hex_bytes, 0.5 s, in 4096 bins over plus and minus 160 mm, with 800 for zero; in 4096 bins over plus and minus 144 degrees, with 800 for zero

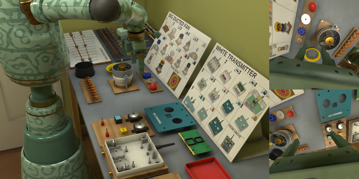R -11 660 1360, 0 100 -2, 25 -2 -97, 108. L -44 705 1608, 0 100 -1, -88 -1 -48, 48. Base. Camera 859, -2 49 87, 100 3 0

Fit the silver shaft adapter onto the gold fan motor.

80080080080080080005769749FC39800800800902800800800
